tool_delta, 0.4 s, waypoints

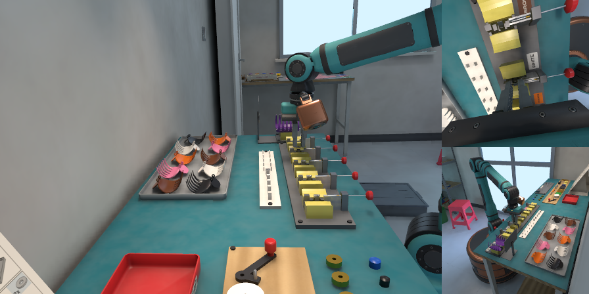R 220 304 994, -4 100 0, 99 4 -10, 13. Camera 365, -2 29 96, 100 5 0

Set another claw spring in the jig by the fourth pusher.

R500500506500500500497
